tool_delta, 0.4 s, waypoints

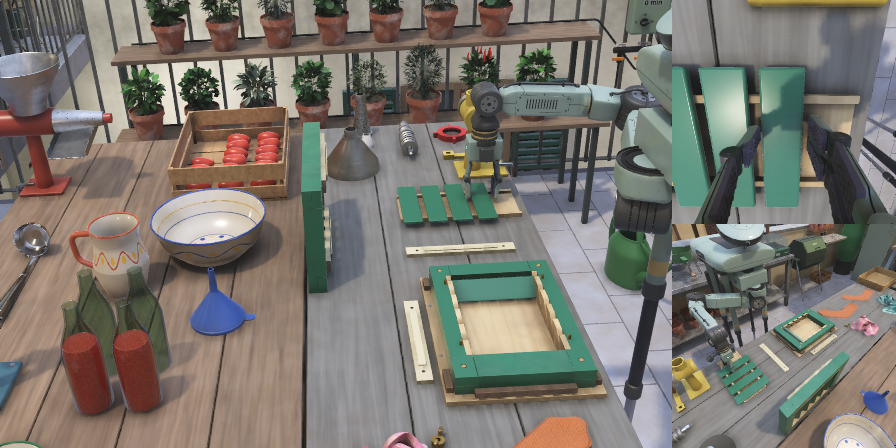R 326 953 1804, 0 100 0, 100 0 3, 54. Base. Camera 1848, -2 50 87, 100 5 0

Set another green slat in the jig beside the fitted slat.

R500500506500500500500 B500500500
